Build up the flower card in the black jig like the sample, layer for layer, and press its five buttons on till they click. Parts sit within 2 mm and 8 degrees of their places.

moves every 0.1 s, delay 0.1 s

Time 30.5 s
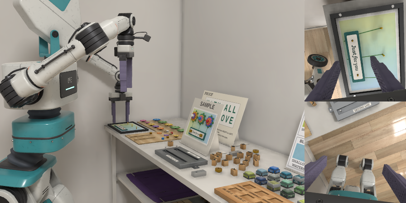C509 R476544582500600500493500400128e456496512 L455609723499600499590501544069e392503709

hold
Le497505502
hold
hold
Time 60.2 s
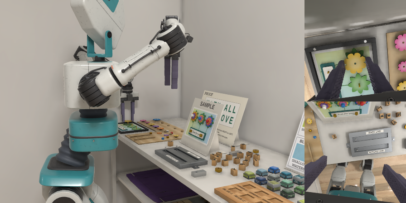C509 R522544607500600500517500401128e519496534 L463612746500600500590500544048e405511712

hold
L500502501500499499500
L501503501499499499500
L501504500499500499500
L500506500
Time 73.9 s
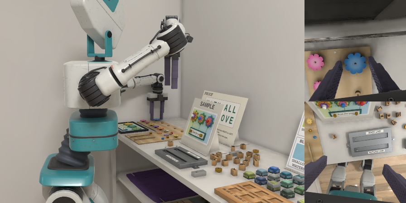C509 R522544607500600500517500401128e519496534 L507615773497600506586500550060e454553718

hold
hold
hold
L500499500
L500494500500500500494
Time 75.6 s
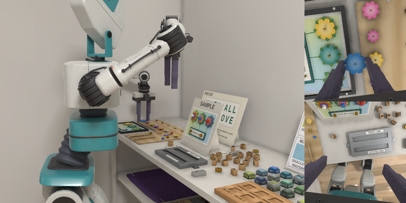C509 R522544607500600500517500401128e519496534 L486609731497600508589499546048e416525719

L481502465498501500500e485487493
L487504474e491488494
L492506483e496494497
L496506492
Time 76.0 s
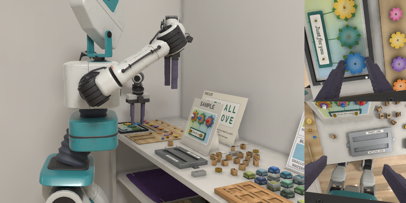C509 R522544607500600500517500401128e519496534 L479610718497600507589500545048e410518716

L499506498
hold
hold
hold
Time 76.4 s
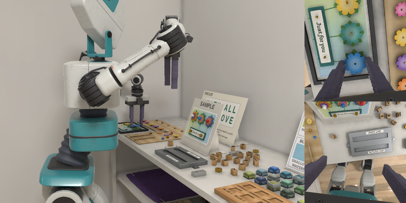C509 R522544607500600500517500401128e519496534 L478612716497600506589500545048e410518716

L500501500500501499500
L500502500
L500504500
L500507500
L500508500
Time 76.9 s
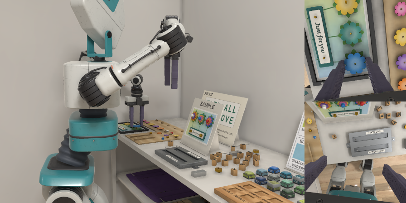C509 R522544607500600500517500401128e519496534 L478613716498600506590499544048e410517716

L500507500
hold
L500501500
hold
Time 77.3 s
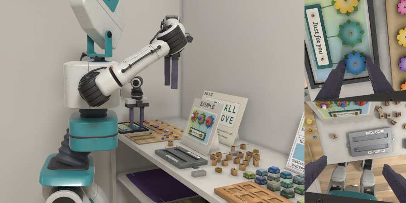C509 R522544607500600500517500401128e519496534 L478616716498600506590499544048e411518716

hold
L500500500499500500510
L500500500499500500505
hold
hold
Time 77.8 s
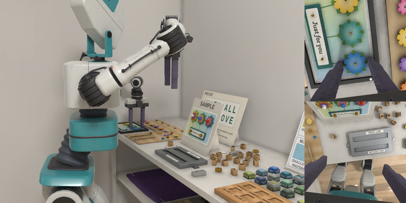C509 R522544607500600500517500401128e519496534 L478616716498600505590500544058e411518716

hold
hold
L500497500
L500491500
L505487499500501500500
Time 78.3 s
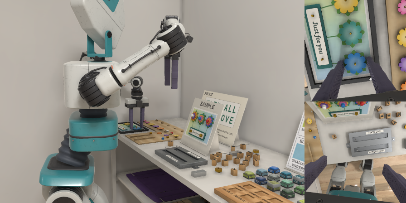C509 R522544607500600500517500401128e519496534 L478615716498600505590500544053e411518716

L514486498500503499500
L525489496499504499497
L536493495498506500500
L542497494498507500500
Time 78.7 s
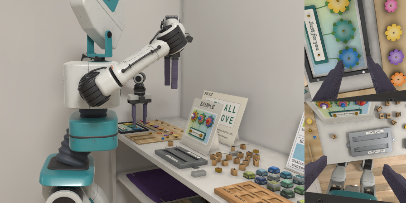C509 R522544607500600500517500401128e519496534 L484610715499600505591499541053e413521718

L543500494498507500500
L541500494499506499500
L537501494499506499500
L529502495499505499500
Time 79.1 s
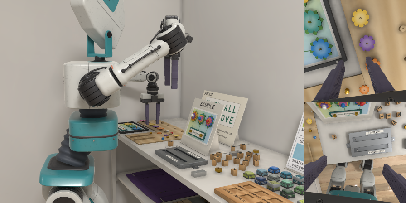C509 R522544607500600500517500401128e519496534 L503609713499600501595500531050e429543722

L520503497500503499500
L510505499
L504506500
L501505500500501500500
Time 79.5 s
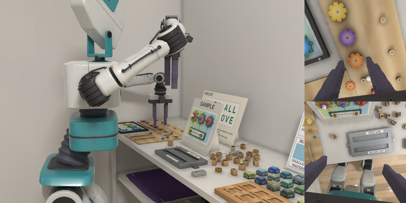C509 R522544607500600500517500401128e519496534 L512610712500600500597500526050e438552721

hold
hold
hold
L500505500
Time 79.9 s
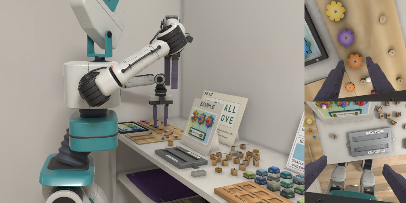C509 R522544607500600500517500401128e519496534 L512612712500600500597500525050e439552721

L500509500
L500508500
L500505499
L500503499
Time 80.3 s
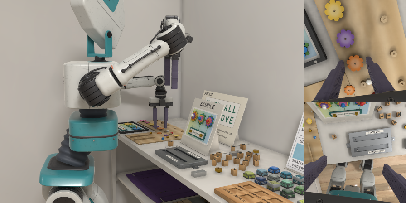C509 R522544607500600500517500401128e519496534 L513615712500600500597500525050e438553721

hold
hold
L500500500500500500484
hold
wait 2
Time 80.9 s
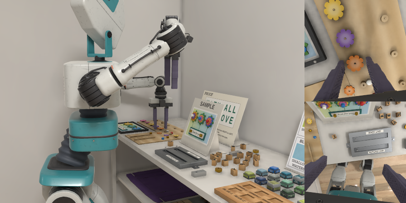C509 R522544607500600500517500401128e519496534 L513615711500600500597500525050e438553721

hold
hold
L500499500
L500494500500500500495
L498489501500499500500
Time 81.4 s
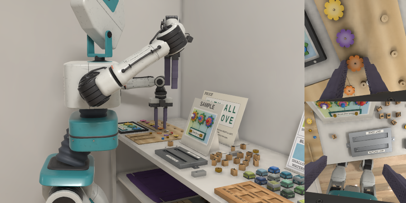C509 R522544607500600500517500401128e519496534 L513615711500600500597500525037e438553721

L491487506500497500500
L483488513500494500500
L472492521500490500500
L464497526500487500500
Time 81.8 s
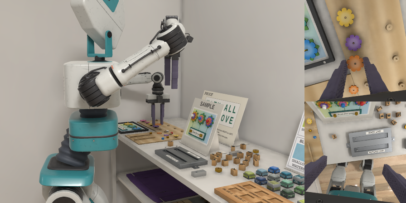C509 R522544607500600500517500401128e519496534 L507609715500600500595500532037e434548722

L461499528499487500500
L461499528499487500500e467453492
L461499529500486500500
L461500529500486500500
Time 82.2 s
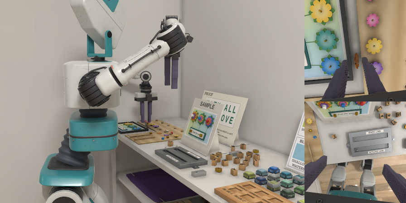C509 R522544607500600500517500401128e519496534 L489609728500600500586500551032e418527720

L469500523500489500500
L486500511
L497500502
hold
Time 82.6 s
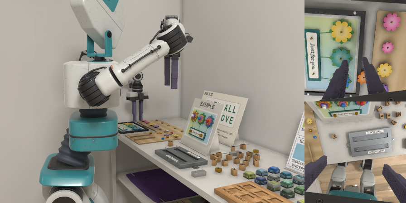C509 R522544607500600500517500401128e519496534 L479609735501600500579499561032e410517716

L500500500500500500517
L501497499499503500500
L502493499498507500500
L504493498497511501500
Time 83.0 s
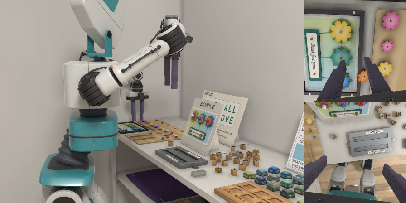C509 R522544607500600500517500401128e519496534 L479608735501600499581500558049e410517716

L505497497496515502500
L506500496495517501500
L505500497494518501500
L505500497495518502500
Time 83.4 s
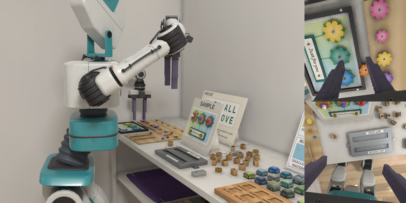C509 R522544607500600500517500401128e519496534 L481607734498600492592505538049e413520717

L506500496495517502500
L505500496495517501500
L505500497495518501500
L505500497495518501500
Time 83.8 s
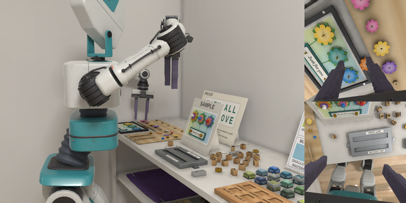C509 R522544607500600500517500401128e519496534 L484606732493599485599509511049e417527720

L505500497495517502500
L505500497495517502500
L505500497495518501500
L505500498495518501500
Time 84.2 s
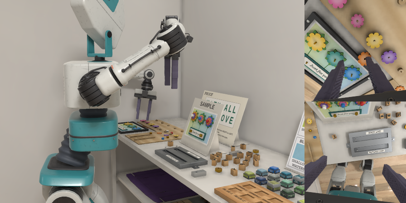C509 R522544607500600500517500401128e519496534 L486606731486597480598511482049e423535722

L505500497495517502500
L505500497495517502500
L504500498496518501500
L505499498496518501500
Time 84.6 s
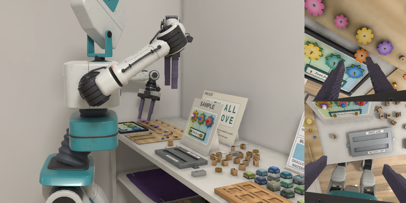C509 R522544607500600500517500401128e519496534 L488606730478595477589510456049e431544722

L505499497495517502500
L505500498495517502500e518507498
L504500498495518501500e514498499
L504499498495518501500e515491500
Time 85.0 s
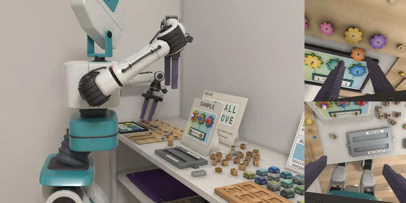C509 R522544607500600500517500401128e519496534 L490606729470592477573507432049e439549721

L505500498495517501500e516490500
L505500499496516501500e514492499
L504500499496514501500e513493499
L503500499497511501500e510494499
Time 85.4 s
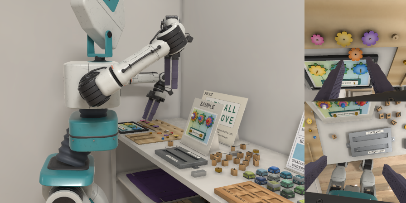C509 R522544607500600500517500401128e519496534 L492606728462590479553502415049e445546721

L502500499498507500500
L500502500499504500500
L500505500
L500505500
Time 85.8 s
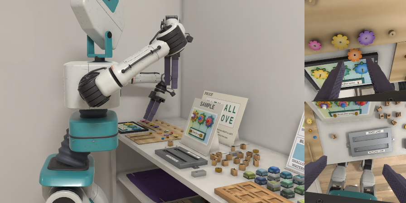C509 R522544607500600500517500401128e519496534 L493606728460589480544500410049e448544721

L500502500
hold
hold
L497507499499500501500
L494514497499500502500
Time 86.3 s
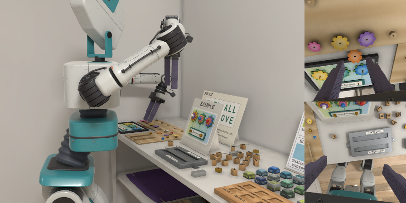C509 R522544607500600500517500401128e519496534 L493607728460589480545500411049e448545721

L493516496
L493515497
L494511498
L497507499
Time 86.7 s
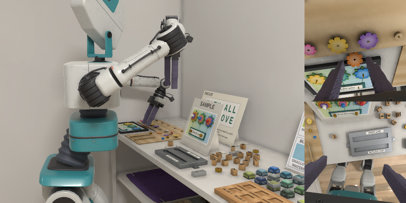C509 R522544607500600500517500401128e519496534 L490614727458588479545500410049e446546721

L499503499
hold
hold
L500500500500500500484
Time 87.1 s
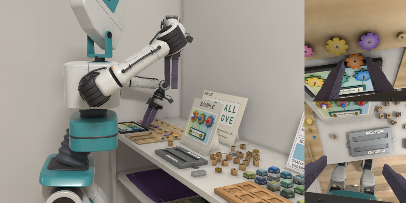C509 R522544607500600500517500401128e519496534 L489616726458588479545500411049e445546721

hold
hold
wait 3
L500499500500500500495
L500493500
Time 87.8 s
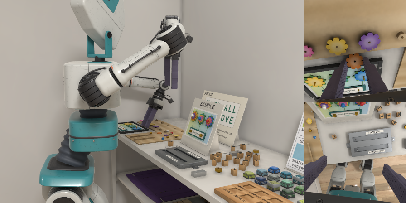C509 R522544607500600500517500401128e519496534 L489616726458588479545500411037e445546721

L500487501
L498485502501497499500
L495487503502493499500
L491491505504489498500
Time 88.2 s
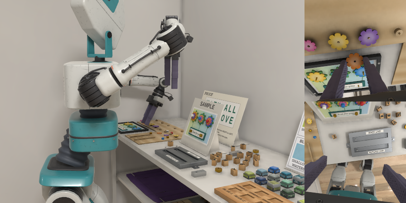C509 R522544607500600500517500401128e519496534 L489611726459589479546500411037e444545721

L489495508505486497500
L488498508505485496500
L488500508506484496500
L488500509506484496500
